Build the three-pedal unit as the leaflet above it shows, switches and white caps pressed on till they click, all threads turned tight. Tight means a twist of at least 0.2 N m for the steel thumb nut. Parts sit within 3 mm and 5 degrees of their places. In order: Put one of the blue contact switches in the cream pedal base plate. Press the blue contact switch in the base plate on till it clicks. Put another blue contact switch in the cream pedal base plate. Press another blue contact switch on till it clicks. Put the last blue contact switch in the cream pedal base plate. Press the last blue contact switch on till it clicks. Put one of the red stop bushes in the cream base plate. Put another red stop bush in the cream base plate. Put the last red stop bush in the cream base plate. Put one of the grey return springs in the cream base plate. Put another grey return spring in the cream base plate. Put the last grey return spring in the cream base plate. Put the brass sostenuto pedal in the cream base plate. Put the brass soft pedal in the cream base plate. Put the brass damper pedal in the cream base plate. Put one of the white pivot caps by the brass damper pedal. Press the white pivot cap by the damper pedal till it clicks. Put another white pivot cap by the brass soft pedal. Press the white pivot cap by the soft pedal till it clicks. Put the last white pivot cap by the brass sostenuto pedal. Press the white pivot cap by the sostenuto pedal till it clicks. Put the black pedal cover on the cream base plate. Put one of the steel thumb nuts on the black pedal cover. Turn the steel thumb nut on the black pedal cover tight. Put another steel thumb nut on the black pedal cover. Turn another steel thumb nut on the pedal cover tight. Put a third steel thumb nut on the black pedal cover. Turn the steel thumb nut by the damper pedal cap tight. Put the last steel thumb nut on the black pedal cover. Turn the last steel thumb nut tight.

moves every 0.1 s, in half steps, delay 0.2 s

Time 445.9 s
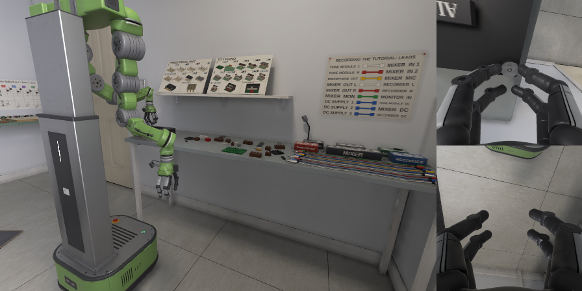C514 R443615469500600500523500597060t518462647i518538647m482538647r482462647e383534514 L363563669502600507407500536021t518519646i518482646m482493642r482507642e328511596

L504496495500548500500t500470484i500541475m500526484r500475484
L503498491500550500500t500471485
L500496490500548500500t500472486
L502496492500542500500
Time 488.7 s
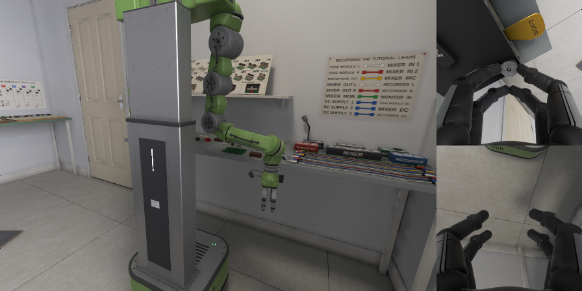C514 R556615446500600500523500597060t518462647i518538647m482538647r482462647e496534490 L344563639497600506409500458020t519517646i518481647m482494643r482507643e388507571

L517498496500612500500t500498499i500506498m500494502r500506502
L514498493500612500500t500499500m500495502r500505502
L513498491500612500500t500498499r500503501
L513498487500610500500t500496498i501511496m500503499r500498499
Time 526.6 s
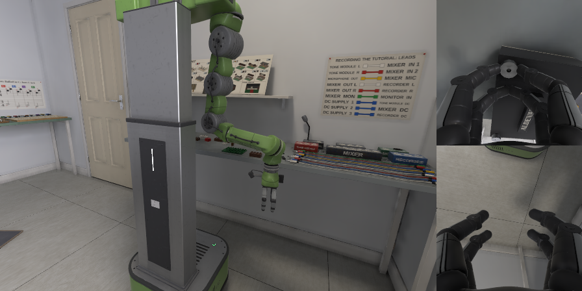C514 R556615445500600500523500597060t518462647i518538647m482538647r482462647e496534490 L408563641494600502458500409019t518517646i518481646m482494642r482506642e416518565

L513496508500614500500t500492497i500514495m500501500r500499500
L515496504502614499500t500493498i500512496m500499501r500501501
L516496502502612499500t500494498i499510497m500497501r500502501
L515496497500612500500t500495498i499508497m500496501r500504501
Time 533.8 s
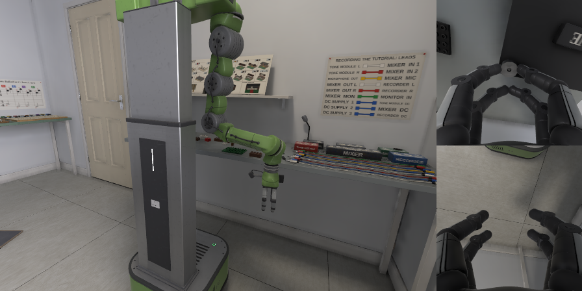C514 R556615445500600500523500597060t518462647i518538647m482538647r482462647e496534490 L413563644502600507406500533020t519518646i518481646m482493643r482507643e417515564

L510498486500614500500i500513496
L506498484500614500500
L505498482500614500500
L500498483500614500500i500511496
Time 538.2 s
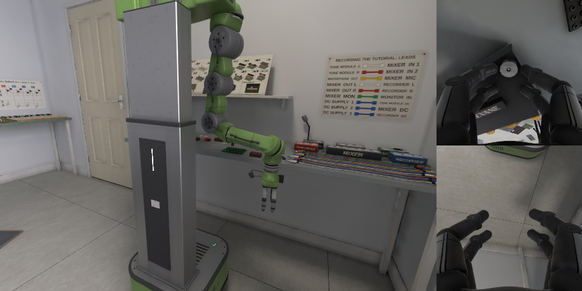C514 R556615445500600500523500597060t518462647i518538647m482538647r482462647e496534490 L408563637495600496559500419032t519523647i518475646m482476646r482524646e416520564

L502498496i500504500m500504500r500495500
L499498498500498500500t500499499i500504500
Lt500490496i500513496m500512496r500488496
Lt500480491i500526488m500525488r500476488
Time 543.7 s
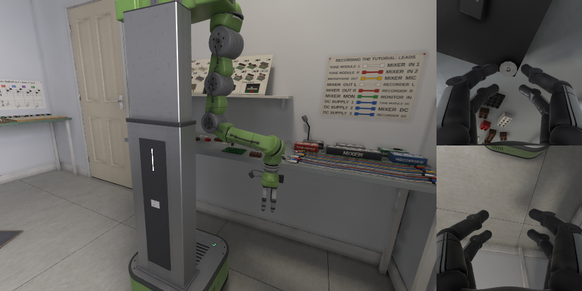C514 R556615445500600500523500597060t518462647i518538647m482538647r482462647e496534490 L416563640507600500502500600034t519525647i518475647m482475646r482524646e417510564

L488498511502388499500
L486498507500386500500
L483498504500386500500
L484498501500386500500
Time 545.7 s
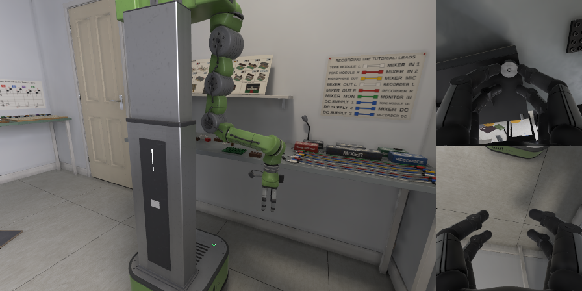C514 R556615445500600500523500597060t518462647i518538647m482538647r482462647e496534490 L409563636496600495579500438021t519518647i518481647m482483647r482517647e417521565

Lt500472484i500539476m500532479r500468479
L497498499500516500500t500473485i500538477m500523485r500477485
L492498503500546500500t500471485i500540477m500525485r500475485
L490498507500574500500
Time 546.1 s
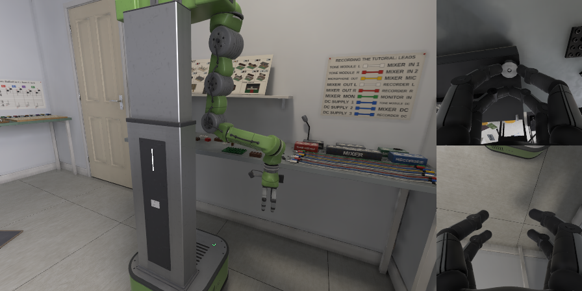C514 R556615446500600500523500597060t518462647i518538647m482538647r482462647e496534490 L409563636496600495581500442018t518517646i518483645m482495640r482505640e417521565

L490498510500596500500
L490498514500608500500
L493498514500612500500
L497498514500612500500
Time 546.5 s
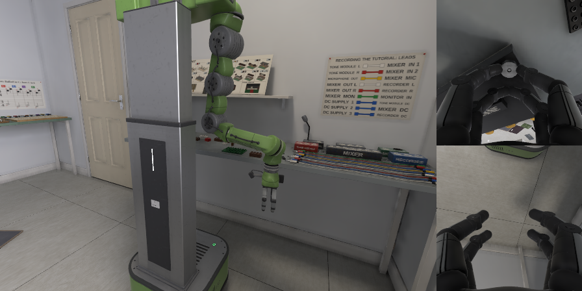C514 R556615445500600500523500597060t518462647i518538647m482538647r482462647e496534490 L408563637494600497543500410018t519517645i518483646m482495641r482505641e416520565

Re498500501 L500498514502612499500e499488498
L503498515502612499500
L506498513500612500500
L510498510500612500500
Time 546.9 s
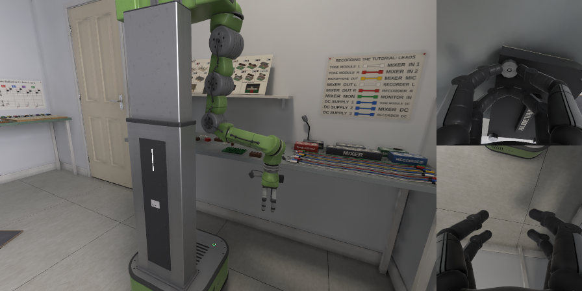C514 R556615446500600500523500597060t518462647i518538647m482538647r482462647e496534490 L408563641494600502463500407018t519517646i518483646m482495641r482505641e416518565

L511498509500612500500
L512498507502612499500
L514498503502612499500
L513498498500612500500
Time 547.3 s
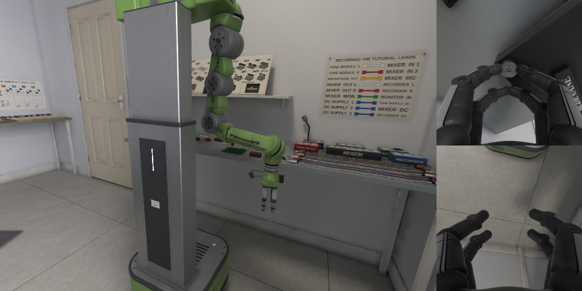C514 R556615445500600500523500597060t518462647i518538647m482538647r482462647e496534490 L410563643497600506410500456018t519516645i518482646m482495641r482505641e416516565

L514498495500612500500
L513498494500612500500
L510498490502612499500
L508498487502612499500t500473486i500541475
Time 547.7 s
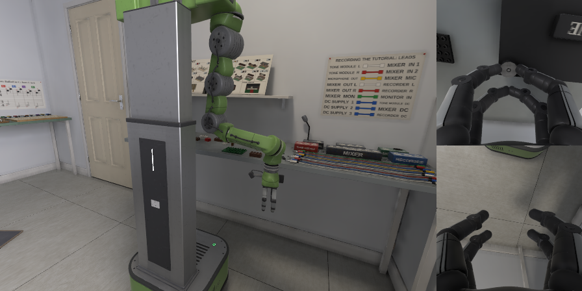C514 R556615445500600500523500597060t518462647i518538647m482538647r482462647e496534490 L414563644503600506411500546018t519516645i518482646m482495641r482505641e416514564

L507498486500612500500
L503498483500612500500
L500498483500612500500
L497498485500606500500
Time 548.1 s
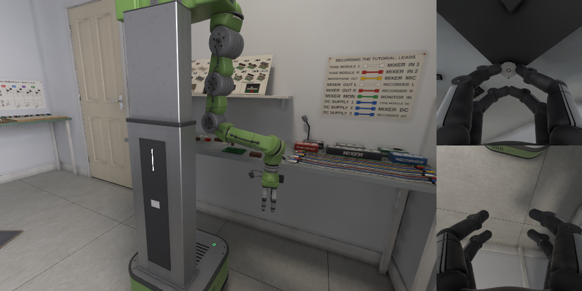C514 R556615445500600500523500597060t518462647i518538647m482538647r482462647e496534490 L416563641507600501474500597018t519516645i518482646m482495641r482505641e416512564

Re498500501 L495498486502592499500e501478497
L495498489502568499500
L497498495500534500500
hold
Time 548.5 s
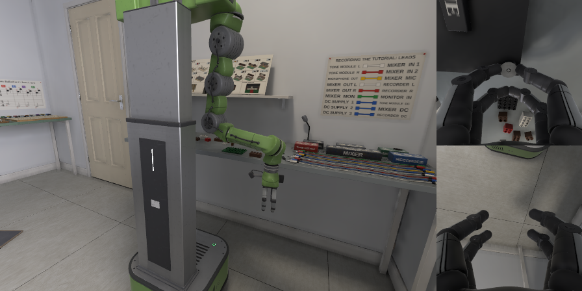C514 R556615445500600500523500597060t518462647i518538647m482538647r482462647e496534490 L416563638506600496548500588018t519516645i518482646m482495641r482505641e417508563

L499498498500502500500
hold
hold
L498498497500514500500
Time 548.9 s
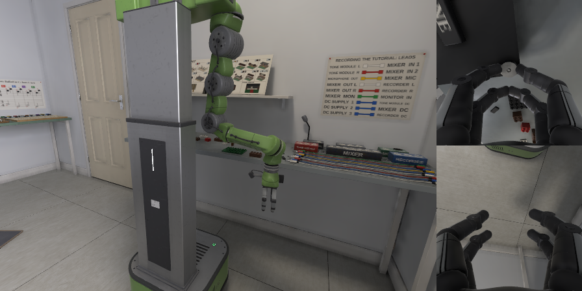C514 R556615445500600500523500597060t518462647i518538647m482538647r482462647e496534490 L416563637506600495561500579018t519516646i518482646m482495641r482505641e417507563

L497498492500530500500
L494498492502542499500
L493498490502548499500
L493498490501552502500
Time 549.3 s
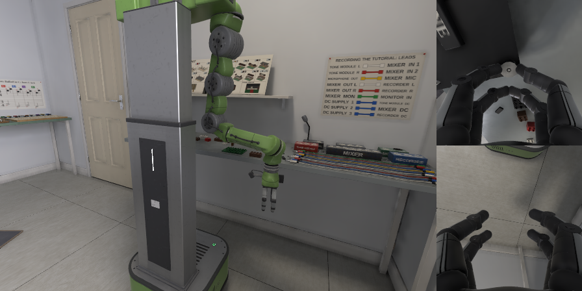C514 R556615445500600500523500597060t518462647i518538647m482538647r482462647e496534490 L415563637505600495566500575018t519516646i518482646m482495641r482505641e417506563

L493498493501552502500
L493498493500550500500
L491498494500550500500
L492498496500546500500
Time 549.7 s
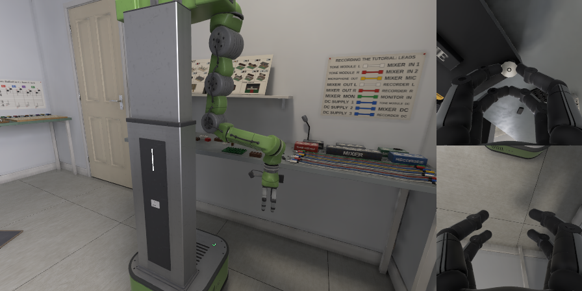C514 R556615446500600500523500597060t518462647i518538647m482538647r482462647e496534490 L414563635503600494591500542018t520516646i518482646m482495641r482505641e417505562

L494498495500538500500t498472485i501541474
L495498496500522500500
Li501541474
Li501541474
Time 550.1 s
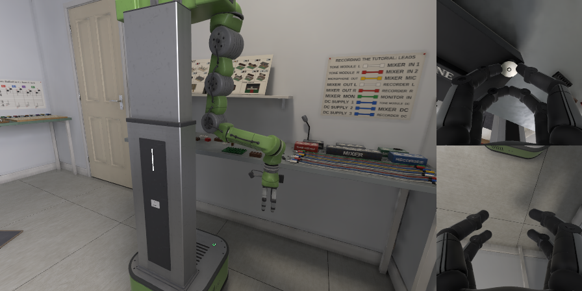C514 R556615445500600500523500597060t518462647i518538647m482538647r482462647e496534490 L413563635501600493599500511018t520517646i518482646m482495641r482505641e417503562

Li502541474
Lt498478490i501533483m500519489r500481489
Lt499492497i501512496m500507497r500493497
Lt500501500i500499500m500499500r500501500
Lt500501500
Lt500501500i500498500m500499500r500501500
Lt500501500i500498500m500499500r500501500
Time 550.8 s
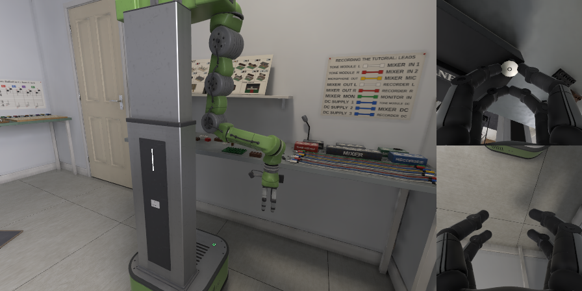C514 R556615445500600500523500597060t518462647i518538647m482538647r482462647e496534490 L412563635501600493600500508021t520519646i518482646m482494642r482506642e417503562

Lt500505499i500495500m500492501r500508501
L501498497t499506500i500495500m500487503r500512503
Lm500487504r500513504
Lt499501500m500490503r500510503
Lm500494502r500507502
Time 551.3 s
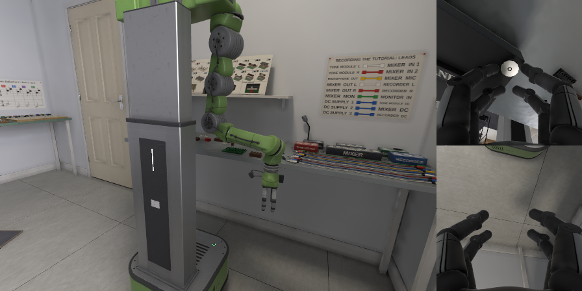C514 R556615445500600500523500597060t518462647i518538647m482538647r482462647e496534490 L412563635501600493600500508033t520525646i518476646m482484644r482515644e417503562

L500492500t499499500m500496501
L500484500
L499478498
L499476496
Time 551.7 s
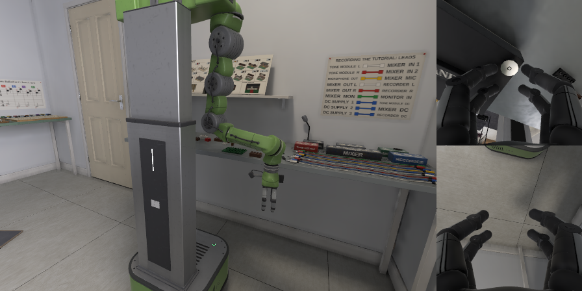C514 R556615445500600500523500597060t518462647i518538647m482538647r482462647e496534490 L412562635501600493600500508034t519525646i518475646m482476646r482524646e417503562

L496482491r500501500
L492490484
L484492470
L477490452
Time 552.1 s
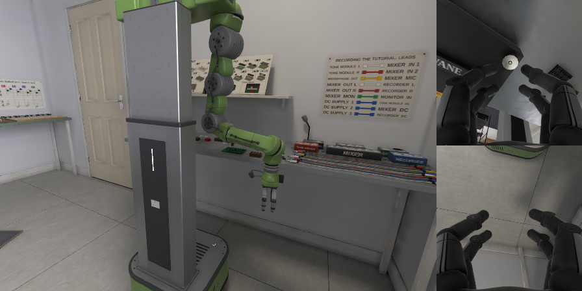C514 R556615445500600500523500597060t518462647i518538647m482538647r482462647e496534490 L412558634501600493600500508034t518525646i518475646m482476646r482524646e417501562

L471486435
L464484423
L461484418e498504433
L460486420e500512440
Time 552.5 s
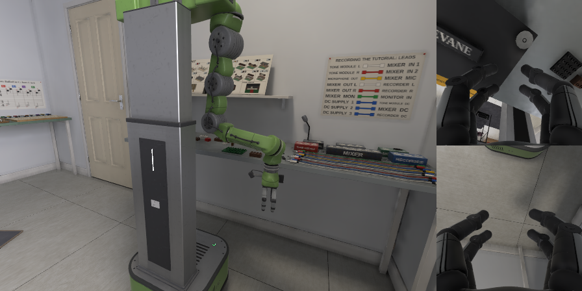C514 R556615446500600500523500597060t518462647i518538647m482538647r482462647e496534490 L406556623501600494600500508034t518525646i518475646m482476646r482525646e416501553

L466488432m500499500e502510450
Re500500500 L475490445e503506462
L482494464e503502476
L489498476e501502487
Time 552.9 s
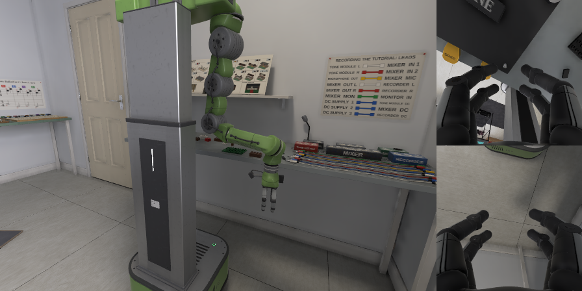C514 R556615445500600500523500597060t518462647i518538647m482538647r482462647e496535490 L399553608501600494600499508034t518525646i518475646m482475646r482525646e416503539

Le499500496
hold
hold
hold
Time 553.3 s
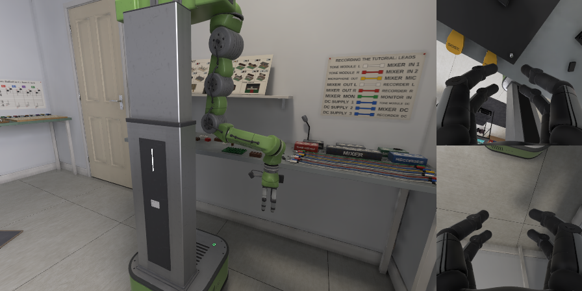C514 R556615445500600500523500597060t518462647i518538647m482538647r482462647e496535490 L397552603501600493600500508034t518525646i518475646m482475646r482525646e416504535

hold
L499500498
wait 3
Re500498500 Le499508503
Re500496500 Le499518506
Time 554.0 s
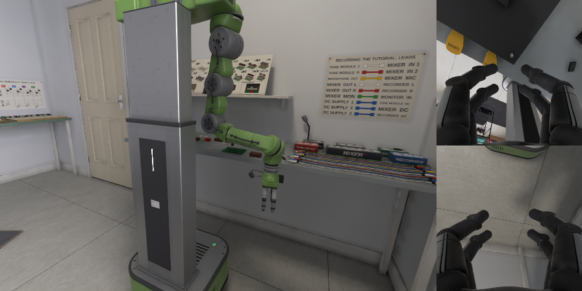C514 R556615445500600500523500597060t518462647i518538647m482538647r482462647e496535490 L396553603501600493600500508034t518525646i518475646m482475646r482525646e416504535

Re500496500 Le499522506
hold
Le499510503
hold
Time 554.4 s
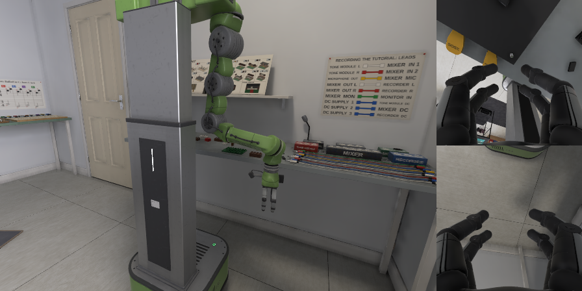C514 R556615445500600500523500597060t518462647i518538647m482538647r482462647e496534490 L397553603501600493600500508034t518525646i518475646m482475646r482525646e416507535

hold
hold
hold
B501499500
B504491500
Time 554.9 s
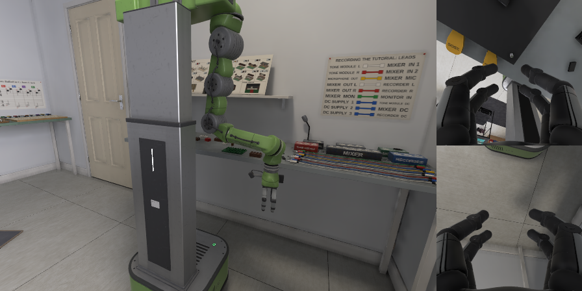C514 R556615445500600500523500597060t518462647i518538647m482538647r482462647e496535490 L397553603501600493600500508034t518525646i518475646m482475646r482525646e416508536

B508479500
B513466500
B518456500
B521448500
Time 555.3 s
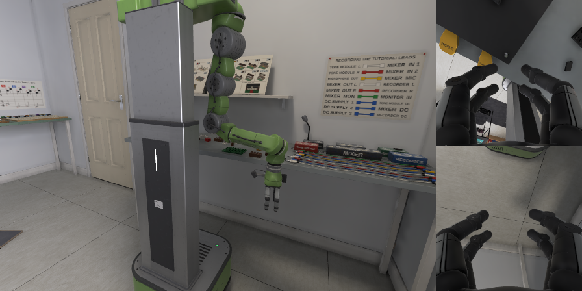C514 R561614445501600500523500597060t518462647i518538647m482538647r482462647e500535490 L401553603502600493600499508034t518525646i518475646m482475646r482525646e420508535

B523443500
B524442500
B522446501
B519452501
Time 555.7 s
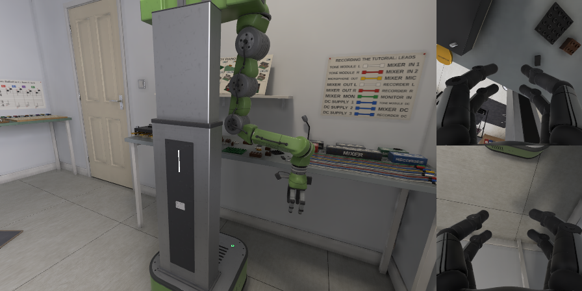C514 R587615443500600500523500597060t518462647i518538647m482538647r482462647e524535488 L428552601501600493600500508034t518525646i518475646m482475646r482525646e443508534

B516461500
B512471500
B506485500
hold
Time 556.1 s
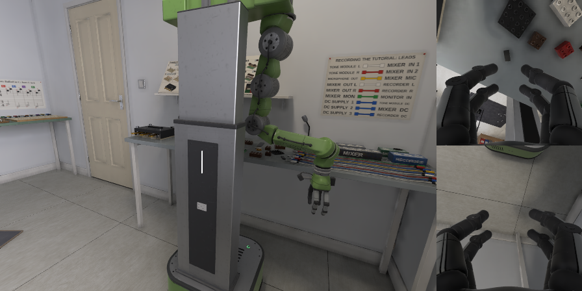C514 R608615442499600500523500597060t518462647i518538647m482538647r482462647e546535487 L449552600500600493600500508034t518525646i518475646m482475646r482525646e466508532

hold
hold
hold
hold
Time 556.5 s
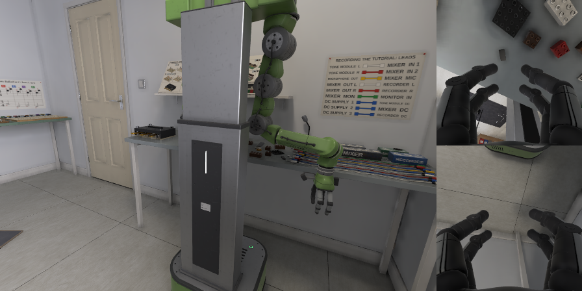C514 R610614442500600500523500597060t518462647i518538647m482538647r482462647e550535487 L450553600501600493600500508034t518525646i518475646m482475646r482525646e470508532

hold
hold
hold
hold
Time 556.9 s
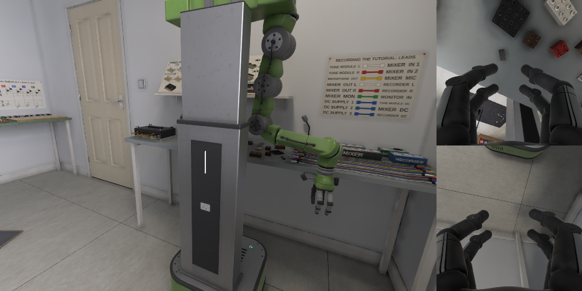C514 R610615442500600500523500597060t518462647i518538647m482538647r482462647e550535486 L450553600501600493600500508034t518525646i518475646m482475646r482525646e470508532

L508500502502502499500t500501500i500499500m500499500r500501500
L523502506503506501500
L545502513507510500500e509500489
L567502520510514500500e512498485
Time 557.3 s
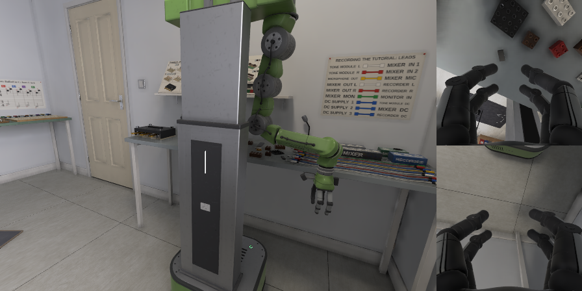C514 R610615442500600500523500597060t518462647i518538647m482538647r482462647e550535486 L452553600501600494600499507035t518525646i518474646m482475646r482525646e470508532

L586506524514518500500e512506485
L597508526516520499500
L605508526518522498500
L606508525517522496500
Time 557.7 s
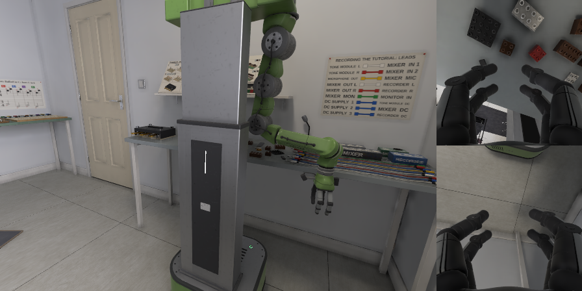C514 R610615442500600500523500597060t518462647i518538647m482538647r482462647e550535486 L467554605500600501600500496036t518526646i518474646m482474646r482526646e472509529

L605508523517522496500
L602506518517520496500
L591504513518518495500
L579504509519516492500
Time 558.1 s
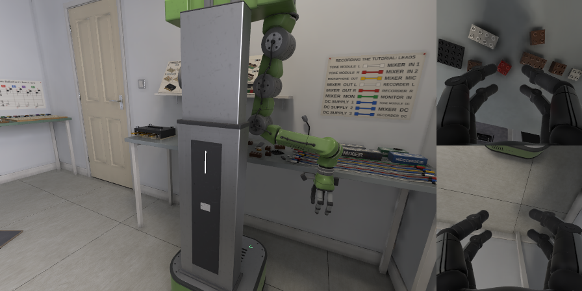C514 R610615442500600500523500597060t518462647i518538647m482538647r482462647e550535487 L490556610502599513598501480036t518526646i518474647m482474646r482526646e474513529

L572504507519514492500
L571504505519514492500
L571504505517514493500
L573504504515514494500
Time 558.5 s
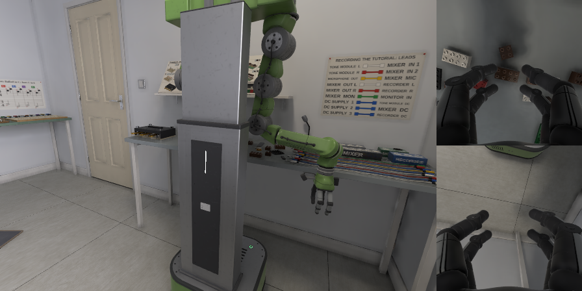C514 R610615442500600500523500597060t518462647i518538647m482538647r482462647e550535487 L507557612508597525595500469036t518526646i518474647m482474646r482526646e475517528

L572504502514514493500
L570504501516514492500
L571504498518514490500
L572504495518514490500
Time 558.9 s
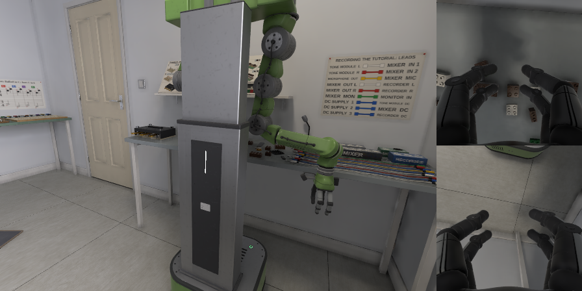C514 R610615442500600500523500597060t518462647i518538647m482538647r482462647e550535487 L523558613515593534591500459036t518526646i518474647m482474646r482526646e476520527

L570504496515514490500
L570504496512514492500
L570504493512514492500
L571506491513514491500
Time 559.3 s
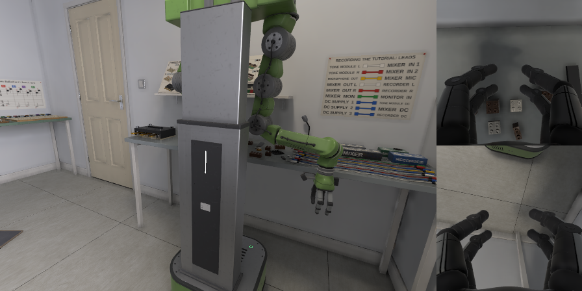C514 R610615442500600500523500597060t518462647i518538647m482538647r482462647e550535487 L539559612524587542587500450036t518526646i518474647m482474646r482526646e477522527

L569504492513514491500
L568504490513514491500
L570506489510514490500
L570506489509514492500
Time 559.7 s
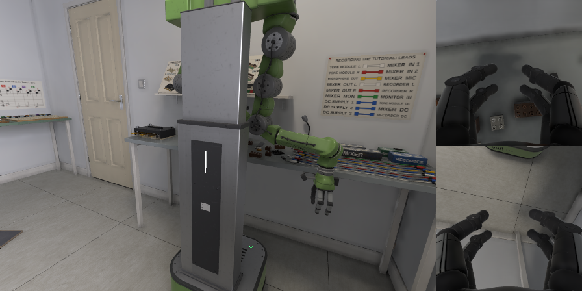C514 R610615442500600500523500597060t518462647i518538647m482538647r482462647e550535487 L555560611533582547581500442036t518526646i518474647m482474646r482526646e480524528

L569504487507514493500
L568506486507514493500
L569504484507514493500
L569504484505514494500
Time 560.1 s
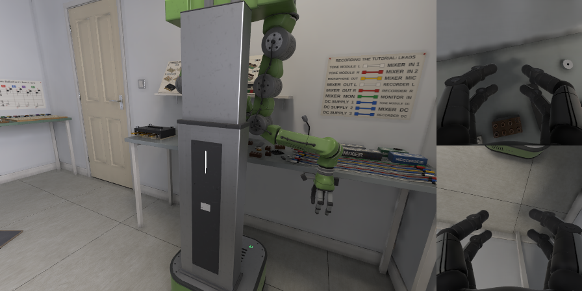C514 R610615442500600500523500597060t518462647i518538647m482538647r482462647e550535487 L570561608542577548575500434036t518526646i518474647m482474646r482526646e484525530

L568504483505514494500
L567506481504514495500
L567506478502514499500
L567504478498514501500
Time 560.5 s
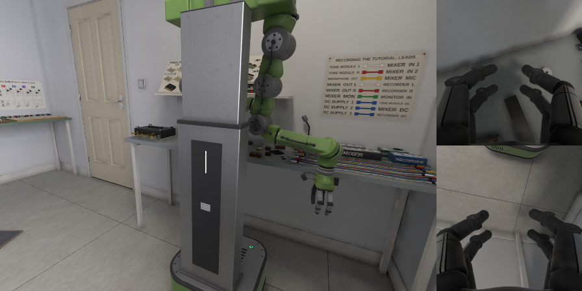C514 R610615442500600500523500597060t518462647i518538647m482538647r482462647e550535487 L586562604550573546568500427036t518526646i518474647m482474646r482526646e490525532

L566506477501514497500
L566506477504512492500
L561508476504512495500
L554510480502512499500
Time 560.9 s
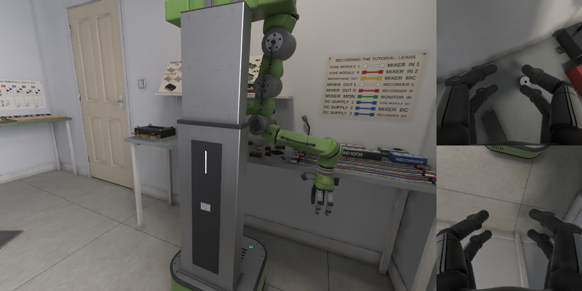C514 R610615442500600500523500597060t518462647i518538647m482538647r482462647e550535487 L601564599555572542561500421036t518526646i518474647m482474646r482526646e498523535

L534518489497508502500
L512522497495502506500
L500516500494500509500
L496510501494500509500
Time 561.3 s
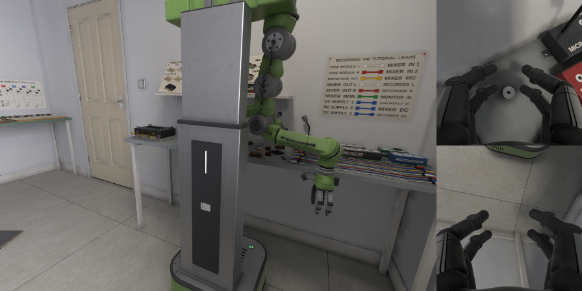C514 R610615442500600500523500597060t518462647i518538647m482538647r482462647e550535487 L611567595557573538556500417036t518526646i518474647m482474646r482526646e506521537

hold
L497500499
hold
hold
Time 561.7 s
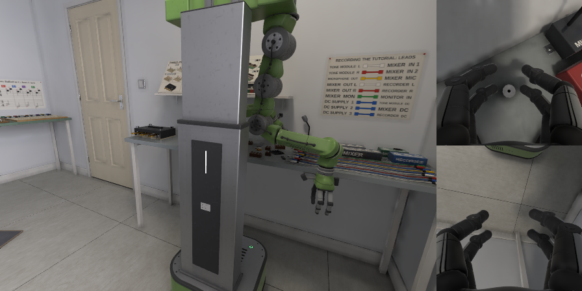C514 R610615442500600500523500597060t518462647i518538647m482538647r482462647e550535487 L611570596553577536556500417036t518526646i518474647m482474646r482526646e508520539

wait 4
L496496501500496500500
L496496501500490500500
L496496498500480500500
L496498498498472501500
L496498498498466501500
